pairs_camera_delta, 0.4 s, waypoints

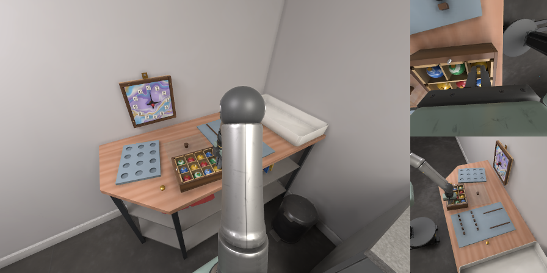R 70 150 833, -14 84 53, 37 54 -75, 9. Camera 704, 0 -78 -62

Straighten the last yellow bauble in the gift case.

position x=-4 y=+0 z=-6 rotation rx=+7.0 ry=+6.9 rz=-8.8 grip=-1
